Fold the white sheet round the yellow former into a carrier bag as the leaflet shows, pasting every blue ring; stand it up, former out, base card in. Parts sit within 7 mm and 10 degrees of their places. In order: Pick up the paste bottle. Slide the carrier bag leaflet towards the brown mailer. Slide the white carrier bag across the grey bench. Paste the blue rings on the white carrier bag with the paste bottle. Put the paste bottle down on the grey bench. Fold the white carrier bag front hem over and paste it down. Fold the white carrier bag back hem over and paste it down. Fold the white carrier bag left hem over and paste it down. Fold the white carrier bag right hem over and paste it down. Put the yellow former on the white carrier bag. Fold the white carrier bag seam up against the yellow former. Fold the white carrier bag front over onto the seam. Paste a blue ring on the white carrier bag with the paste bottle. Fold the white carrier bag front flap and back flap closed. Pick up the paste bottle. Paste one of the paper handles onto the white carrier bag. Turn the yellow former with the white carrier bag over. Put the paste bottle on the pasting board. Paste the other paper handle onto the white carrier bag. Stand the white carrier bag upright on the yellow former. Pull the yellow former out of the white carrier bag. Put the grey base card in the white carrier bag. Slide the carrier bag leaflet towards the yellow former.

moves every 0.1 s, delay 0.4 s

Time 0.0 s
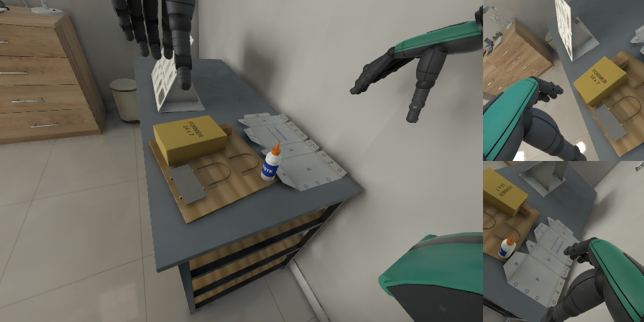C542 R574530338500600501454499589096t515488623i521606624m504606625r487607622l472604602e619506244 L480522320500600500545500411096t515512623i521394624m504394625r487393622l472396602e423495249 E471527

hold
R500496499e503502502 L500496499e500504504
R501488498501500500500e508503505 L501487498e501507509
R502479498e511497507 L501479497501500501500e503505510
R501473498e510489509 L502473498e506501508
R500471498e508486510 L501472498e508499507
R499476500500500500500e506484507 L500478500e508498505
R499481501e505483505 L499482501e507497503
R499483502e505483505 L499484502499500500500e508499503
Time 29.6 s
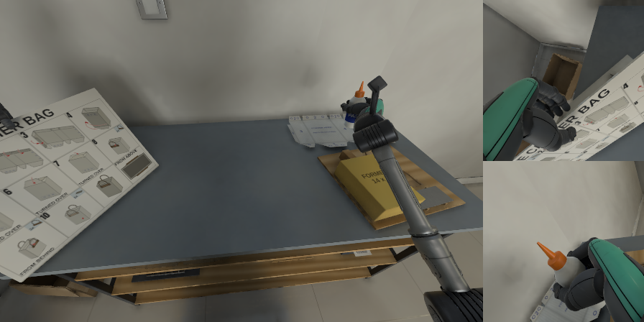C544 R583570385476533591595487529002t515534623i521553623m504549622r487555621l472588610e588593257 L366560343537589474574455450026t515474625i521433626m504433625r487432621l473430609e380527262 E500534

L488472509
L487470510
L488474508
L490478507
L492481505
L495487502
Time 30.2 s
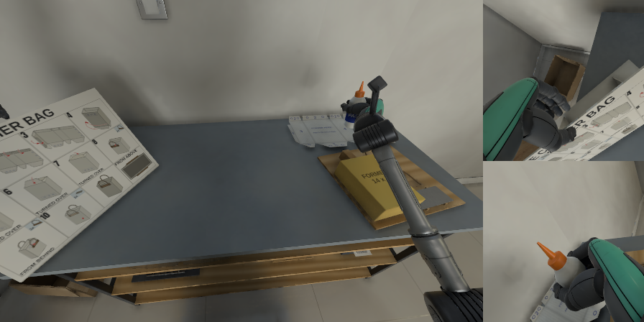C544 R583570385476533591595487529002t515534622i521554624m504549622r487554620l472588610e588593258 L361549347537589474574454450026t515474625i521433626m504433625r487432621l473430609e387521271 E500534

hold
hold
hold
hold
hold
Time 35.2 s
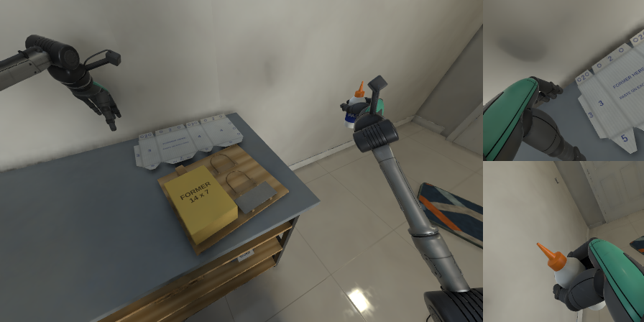C544 R583570385476533591595487529004t514533623i521553624m504549622r488554620l472588610e588593258 L406587385508599489535487407096t515512623i521394624m504394625r487393622l472396602e396538282 E500534

L525523518505508503500
L509508507503503501500
Rt502512497
hold
L500501500
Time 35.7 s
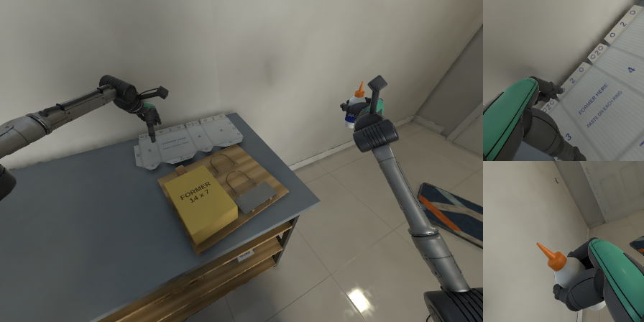C545 R583570385476534591595487529004t514533623i521553624m504549622r488554620l472588610e588593257 L424604398501600499514499401096t515512623i521394624m504394625r487393622l472396603e411546291 E500534

L501512500
L503524500
L504530499
L504530499500500501500e511509503
L503522500
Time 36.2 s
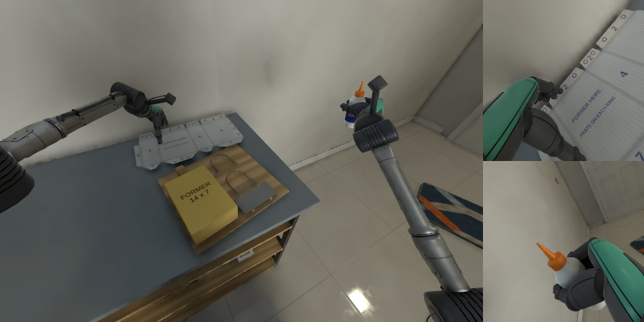C544 R583570385476533591595487529003t514533623i521553624m504549622r488554620l472588610e588593258 L425606399500600501513501401096t515512623i521394624m504394625r487393622l472395602e411548291 E500534

L501512500
L500508499
L499506499
L499504500
hold
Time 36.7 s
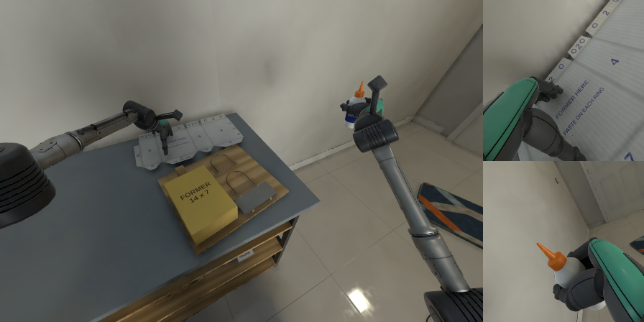C544 R583570385476533591595487529003t514533623i521553624m504549622r488554620l472588610e588593257 L426619399500600501513501401096t515512623i521394624m504394625r487393622l472395602e416552292 E500534

Lm500499501
hold
L500502499
Rt503512497r500498499 Lm501498501
L498503498
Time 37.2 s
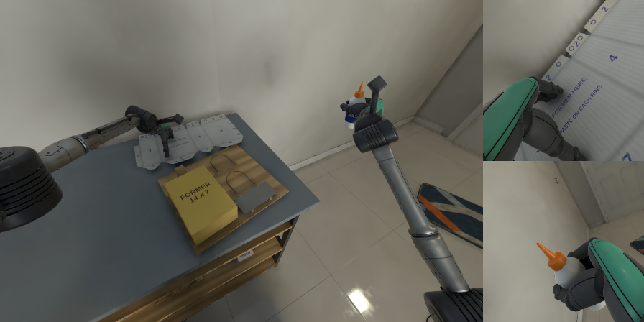C544 R583570385476533591595487529003t514533623i521553624m504549622r488554620l472588610e587593258 L426621399499600502513502401096t515512623i521394624m504395625r487393622l472395602e416553292 E500534

L486503493
L472503486m500498500
L463502481
L462502479
L462502480m498503500
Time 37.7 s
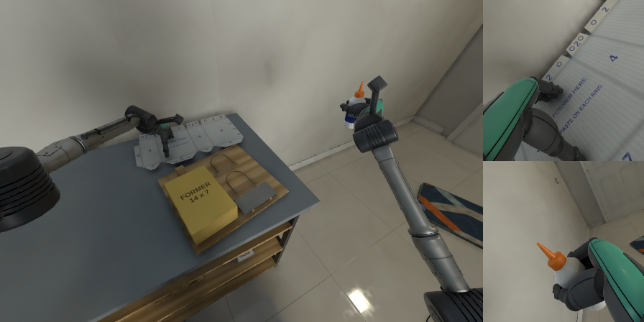C544 R583570385476533591595487529003t515533623i521553624m504549622r488553620l472588610e587593258 L424621398499600502513502401096t515512623i521394624m506392626r487393622l472395602e414553291 E500534

L462502481t501501500
L462502480m498503500
L462502480m499503500
L462502480m499504501e481495483
L462502480
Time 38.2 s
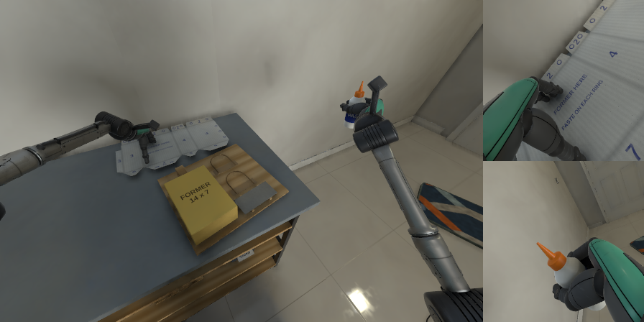C544 R583570385476533591595487529003t515533623i521553624m504549622r488553620l472588610e587593258 L404621388499600502513502401096t515513623i521394624m504392625r487393622l472395602e399553282 E500534

L462501480t499499500
L462502480
L463502480m499503501
L463502479m499503501
L463502479
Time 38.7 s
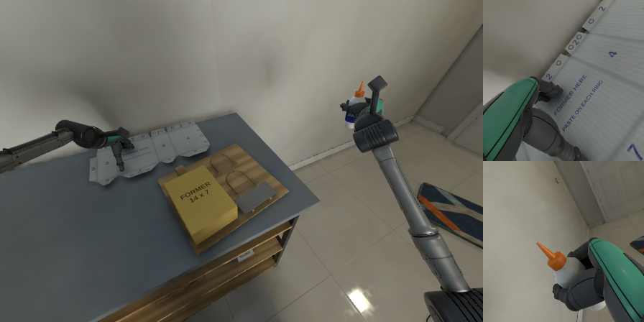C544 R583570385476533591595487529003t515533623i521553624m504549622r488553620l472588610e588593258 L386621379499600502513502401096t516513623i521394624m504393625r487393622l472395602e388551272 E500534

L463502478
L463502478
L463502478m499503501
L464502478
L464502478
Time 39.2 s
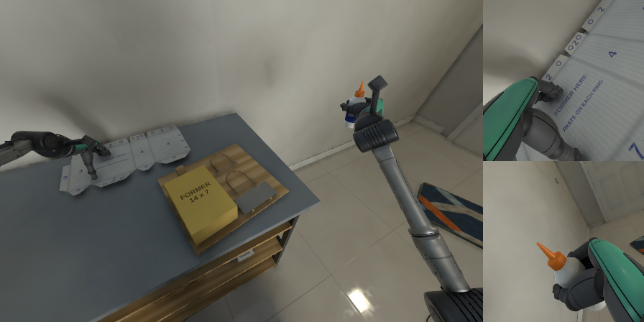C544 R583570385476533591595487529003t515533623i521553624m504549622r488553620l472588610e587593258 L366621368499600502513502401096t515512623i521394624m504393625r487393622l472395602e382551264 E500534

L464502478
L466502477
L474502471
L483502466
L492501462
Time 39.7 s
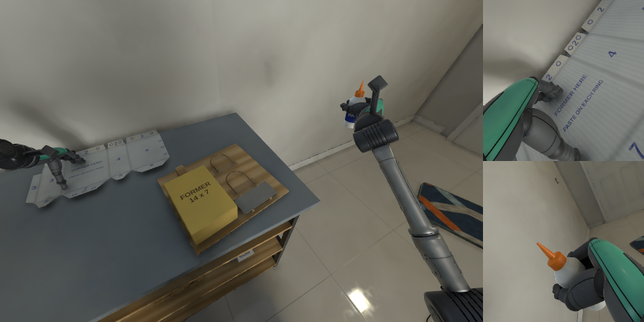C544 R583570385476533591595487529003t515533623i521553624m504549622r488553620l472588610e587593258 L349621359499600502513502401096t515512623i521394624m504394626r487393622l472395602e379551258 E500534

L498501460m500504500
Rt501512497r500499500 L505501459
L512501461
L516501462
L518501462
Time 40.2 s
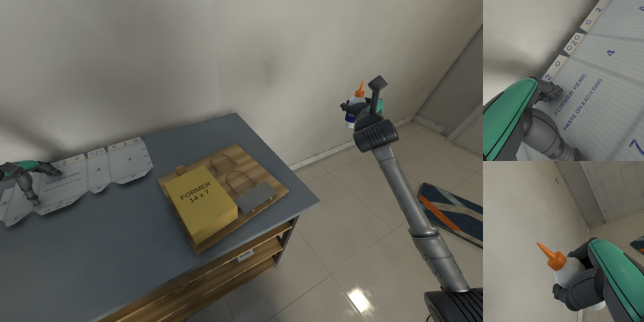C544 R583570385476533591595487529003t515533623i521553624m504549622r488553620l472588610e588593258 L342621340499600502514502401096t515512623i521394624m503394625r487393622l472395602e373545243 E500534

L518501462e499479470
L519501463m501501500
L519501463m501501501
L519501463m501499500
L518500464
